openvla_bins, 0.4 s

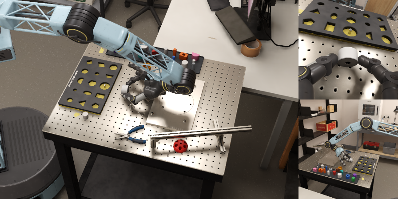R -88 -44 1965, -83 10 55, 22 -84 49, 37, tips 0 -32 176, 30 107 170, 0 28 178, -30 107 170. Base. Camera 2383, 1 -64 -76

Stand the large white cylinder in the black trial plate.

128 113 110 128 128 128 37 128 128 128 128 124 131 128 128 128 128 124 131 128 128 128
